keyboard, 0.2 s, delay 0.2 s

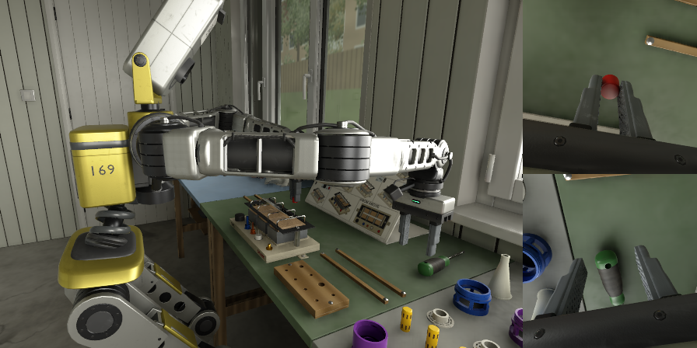R 350 316 627, 0 100 0, -55 0 84, 53. L 120 336 1039, 1 100 0, -42 0 91, 19. Base. Camera 398, 0 23 97, 100 1 0

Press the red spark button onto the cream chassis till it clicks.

L> a15 r22 s45 x19
